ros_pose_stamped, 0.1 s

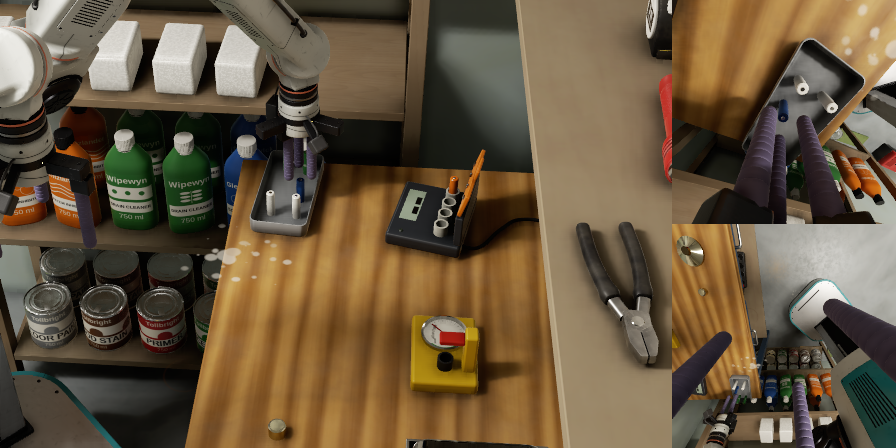R 432 47 355, 0 0 -100, 0 -100 0, 116. L 288 586 77, 0 0 -100, -11 -99 0, 29. Camera 1459 -375 1302, -56 50 -67, 66 75 1
right_pose: {position: {x: 0.4318, y: 0.0474, z: 0.3546}, orientation: {x: 1.000, y: 0.000, z: -0.001, w: 0.000}}
right_gripper: {position: 0.1160}
left_pose: {position: {x: 0.2882, y: 0.5864, z: 0.0766}, orientation: {x: -0.999, y: 0.054, z: 0.000, w: 0.000}}
left_gripper: {position: 0.0285}

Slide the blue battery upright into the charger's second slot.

right_pose: {position: {x: 0.4323, y: 0.0492, z: 0.3543}, orientation: {x: 1.000, y: 0.000, z: -0.001, w: 0.001}}
left_pose: {position: {x: 0.2880, y: 0.5876, z: 0.0509}, orientation: {x: -0.999, y: 0.054, z: -0.001, w: 0.001}}
